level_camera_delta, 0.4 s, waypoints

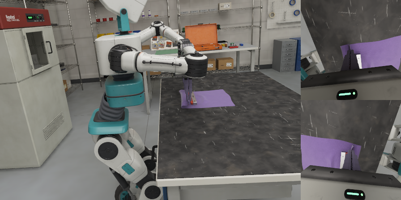R 165 422 1246, 0 100 0, -100 0 7, 2. L 181 422 1474, 0 100 0, 100 0 -7, 2. Base. Camera 606, -3 31 95, 100 9 0

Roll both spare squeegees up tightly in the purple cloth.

R518505499500500499498 L518505499500500499503 B500500500
